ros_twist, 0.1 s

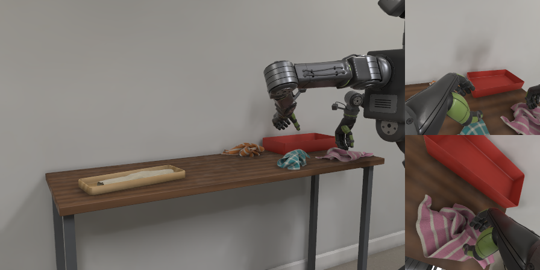R 372 -98 47, -43 4 -90, 90 -8 -43, 44, tips 15 17 124, 21 76 125, 4 76 125, -13 77 122, -28 79 109. L 407 200 161, 14 -70 -70, -98 -2 -18, 51, tips 15 -14 124, 21 -80 125, 4 -80 125, -13 -80 122, -28 -82 109. Base. Camera -851 1285 376, 88 -45 -16, -46 -89 0

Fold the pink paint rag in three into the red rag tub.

right_twist: {linear: {x: -0.010, y: 0.006, z: -0.023}, angular: {x: 0.00, y: 0.00, z: 0.00}}
right_gripper: {position: 0.044}
right_thumb: {thumb_x: 0.000, thumb_y: 0.000, thumb_z: 0.000}
right_index: {index_x: 0.000, index_y: 0.000, index_z: 0.000}
right_middle: {middle_x: 0.000, middle_y: 0.000, middle_z: 0.000}
right_ring: {ring_x: 0.000, ring_y: 0.000, ring_z: 0.000}
right_little: {little_x: 0.000, little_y: 0.000, little_z: 0.000}
left_twist: {linear: {x: 0.000, y: 0.000, z: 0.000}, angular: {x: 0.00, y: 0.00, z: 0.00}}
left_gripper: {position: 0.051}
left_thumb: {thumb_x: 0.000, thumb_y: 0.000, thumb_z: 0.000}
left_index: {index_x: 0.000, index_y: 0.000, index_z: 0.000}
left_middle: {middle_x: 0.000, middle_y: 0.000, middle_z: 0.000}
left_ring: {ring_x: 0.000, ring_y: 0.000, ring_z: 0.000}
left_little: {little_x: 0.000, little_y: 0.000, little_z: 0.000}
cmd_vel: {linear: {x: 0.000, y: 0.000}, angular: {z: 0.00}}
